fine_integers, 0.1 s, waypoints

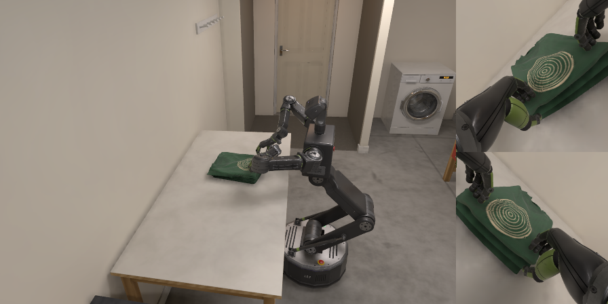R 396 -104 82, 13 2 -99, 97 20 13, 37, tips 15 21 124, 21 73 125, 4 73 125, -13 74 121, -28 76 109. L 395 90 79, 13 -2 -99, -98 13 -13, 37, tips 15 -21 124, 21 -73 125, 4 -73 125, -13 -74 122, -27 -75 110. Base. Camera -41 1774 1201, 31 -82 -49, -95 -32 -6
39634,-10424,8172,19223,23647,1459,3714,1476,2078,12432,2067,7300,12513,365,7286,12542,-1282,7365,12147,-2768,7570,10945,39512,8968,7855,-20181,22928,-1475,3729,1480,-2080,12410,2127,-7339,12544,354,-7280,12512,-1270,-7355,12160,-2735,-7526,10962,0,0,0

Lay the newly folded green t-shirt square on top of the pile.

39459,-10530,9770,19165,23582,1691,3667,1494,2140,12436,2063,7306,12511,368,7293,12538,-1279,7316,12159,-2765,7500,10942,39341,8977,9453,-20111,22856,-1576,3756,1494,-2055,12412,2124,-7348,12542,357,-7288,12509,-1266,-7363,12157,-2731,-7545,10961,2,-52,-3
